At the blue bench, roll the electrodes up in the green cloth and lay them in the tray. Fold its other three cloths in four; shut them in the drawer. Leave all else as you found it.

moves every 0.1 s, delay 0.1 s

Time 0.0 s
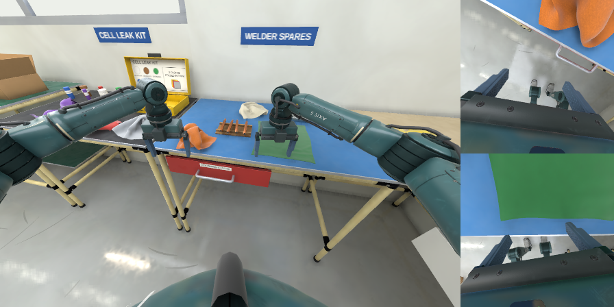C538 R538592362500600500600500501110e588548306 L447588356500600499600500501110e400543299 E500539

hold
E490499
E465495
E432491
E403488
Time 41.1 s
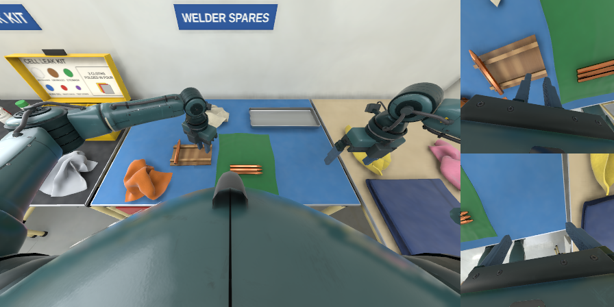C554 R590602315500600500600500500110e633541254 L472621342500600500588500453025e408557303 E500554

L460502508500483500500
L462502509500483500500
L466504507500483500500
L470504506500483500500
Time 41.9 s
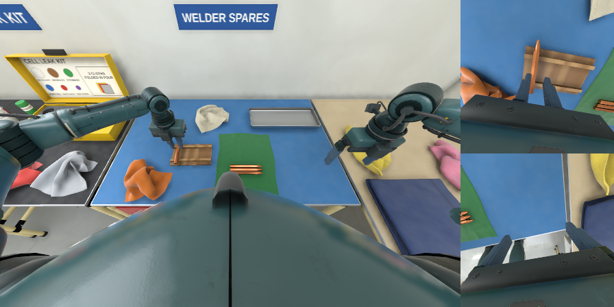C554 R590602315500600500600500500110e633541254 L445625347500600500600500501025e393556294 E500554

L500519500
L500518500
L500511500
L500504500
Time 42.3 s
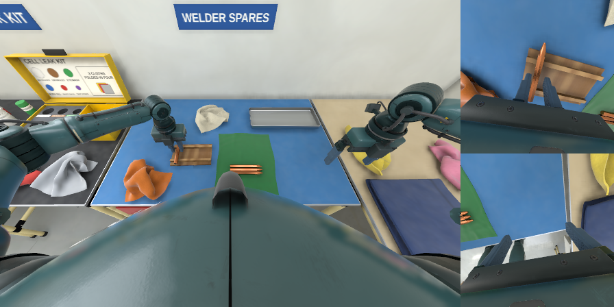C554 R590602315500600500600500500110e633541254 L444632347500600500600500507025e394560293 E500554

hold
hold
L500500500500500500475
hold
hold
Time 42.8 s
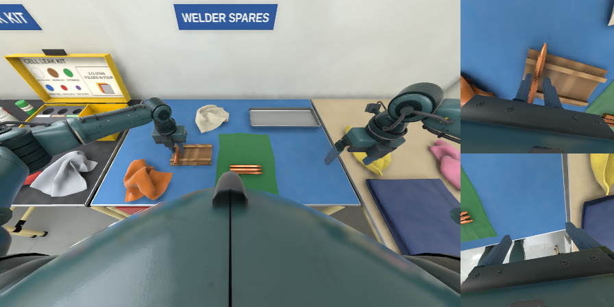C554 R590602315500600500600500500110e633541254 L444633347500600500600500506023e395560293 E500554

hold
hold
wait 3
L501488500
L502478500e497488502
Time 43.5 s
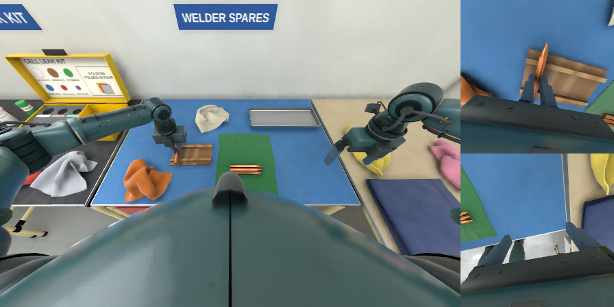C554 R590602315500600500600500500110e633541254 L444633347500600500600500506013e395560293 E500554

L505478500500505500500
L510486498500511501500
L519491496500515500500
L527494495500517500500
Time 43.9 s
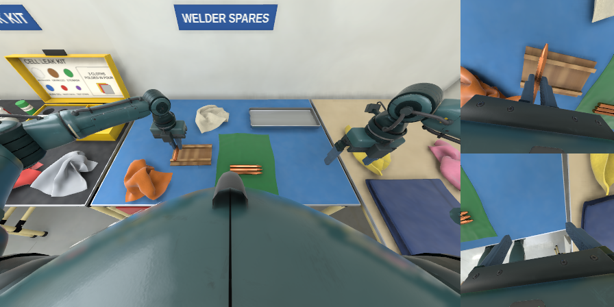C554 R590603315500600500600500500110e633541254 L446626347500600500600500499013e394557294 E500554

L535496493500518500500
L540497491500518500500
L544497490500518500500
L546497489500518500500e528500517
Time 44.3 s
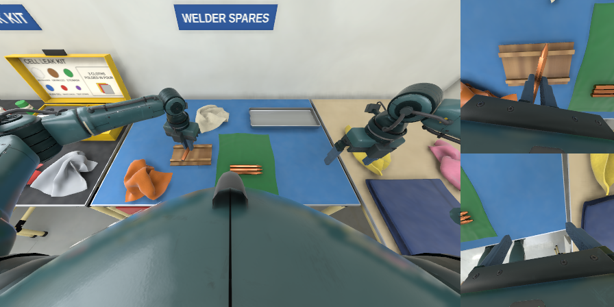C554 R590603315500600500600500500110e633541254 L460624344500600500596500473013e401557299 E500554

L546498489500518500500e530498517
L545498490500517500500
L541499490500517500500
L536499491500518500500
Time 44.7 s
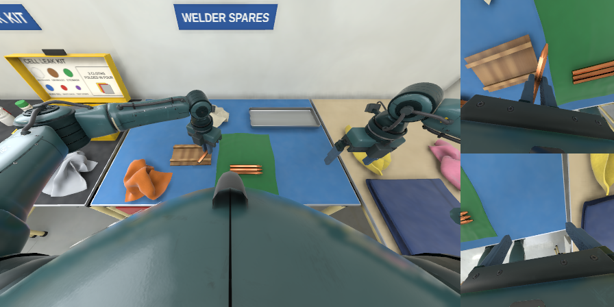C554 R590602315500600500600500500110e633541254 L480623340500600500586500448013e414557306 E500554

L530499492500518500500
L526499492500517500500
L525500492500518500500
L524501492500518500500
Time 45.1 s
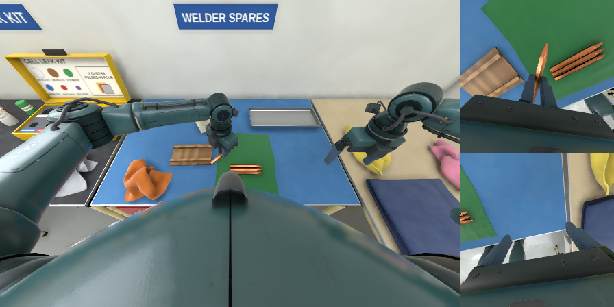C554 R590602315500600500600500500110e633541254 L493622336500600500569500428013e424558309 E500554

L524501492500518499500
L523501493500517499500
L522502493500517500500
L521503493501518500500
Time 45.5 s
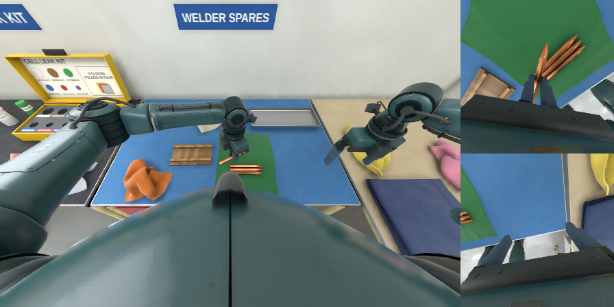C554 R590602315500600500600500500110e633541254 L505623333500600500545500411013e435559311 E500554

L518504493501518500500
L515504494500518500500
L512505496500517500500e513498501
L510507497500517500500e510497501
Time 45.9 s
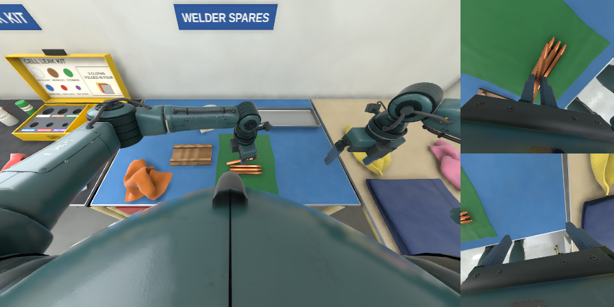C554 R590602315500600500600500500110e633541254 L512625330500600500522500403013e440559311 E500554

L506508498500514500500e507501500
L502510499500510500500
L501514499
L500516500500502500500
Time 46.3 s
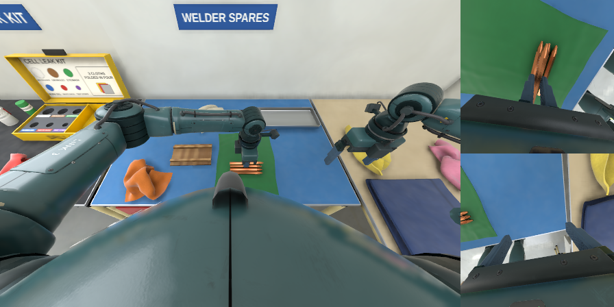C554 R590602315500600500600500500110e633541254 L514628329500600500502500400013e443559311 E500554

L500512500
hold
hold
hold
